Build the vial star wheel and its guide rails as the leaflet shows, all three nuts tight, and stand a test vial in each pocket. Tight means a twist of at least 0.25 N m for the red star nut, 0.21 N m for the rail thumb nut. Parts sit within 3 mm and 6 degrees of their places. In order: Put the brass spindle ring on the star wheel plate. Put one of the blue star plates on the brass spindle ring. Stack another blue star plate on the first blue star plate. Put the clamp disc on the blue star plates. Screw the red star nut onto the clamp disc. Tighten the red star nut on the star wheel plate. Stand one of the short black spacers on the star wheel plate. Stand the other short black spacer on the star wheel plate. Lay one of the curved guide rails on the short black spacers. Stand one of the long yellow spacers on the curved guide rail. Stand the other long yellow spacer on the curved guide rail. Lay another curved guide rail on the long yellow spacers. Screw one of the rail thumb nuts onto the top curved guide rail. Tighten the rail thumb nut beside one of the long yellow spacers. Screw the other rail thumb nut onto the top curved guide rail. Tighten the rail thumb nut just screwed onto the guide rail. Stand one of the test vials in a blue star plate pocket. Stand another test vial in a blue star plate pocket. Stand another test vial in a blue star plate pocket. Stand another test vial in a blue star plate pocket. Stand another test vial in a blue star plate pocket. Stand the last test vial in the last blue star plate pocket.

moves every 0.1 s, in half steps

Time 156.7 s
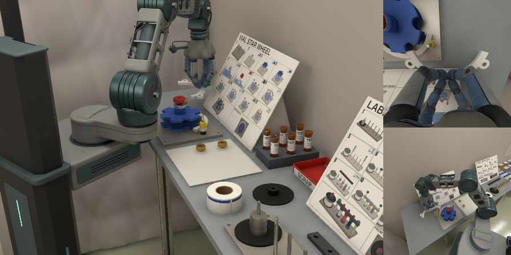C523 R505639680501600501545499589013t500484657i516500658m500516657r484500658e475557616

R507490365
R507494367498498502500
R506498393
R504504431
R501510468
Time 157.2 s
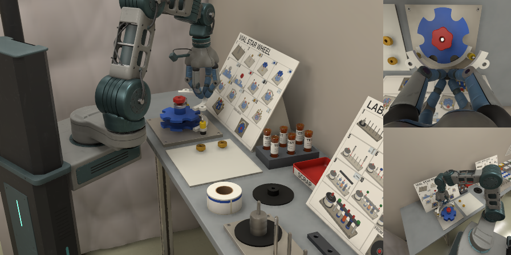C523 R507638651500600501544499590013t500484657i516500658m500516657r484500658e468550594

R501512488
R502508498
hold
hold
hold
R498502500
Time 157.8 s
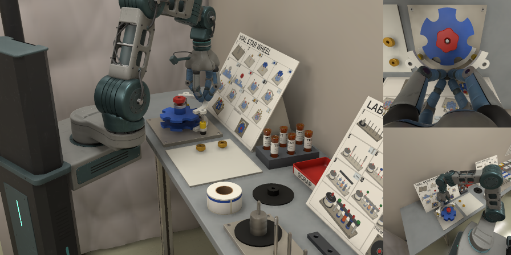C523 R507639650500600500544500590013t500484657i516500658m500516657r484500658e468550594

R498506500
R498510498500498500500
R500512498
R500512498
R500512500
